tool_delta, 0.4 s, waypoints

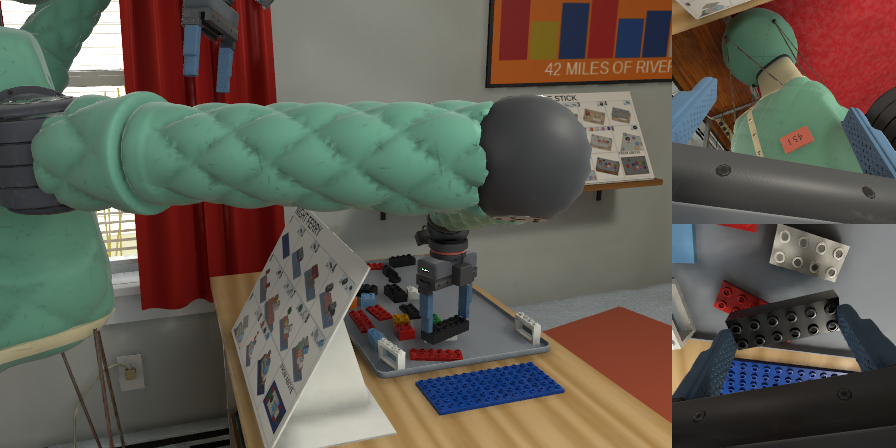R 194 464 1023, 0 100 1, 79 -1 61, 88. L -205 26 993, -9 97 -24, -21 -26 -94, 110. Base. Camera 1336, 0 27 96, 100 2 0

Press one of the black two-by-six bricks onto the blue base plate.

R404461513500500537490 L500500499500500500500 B500500500
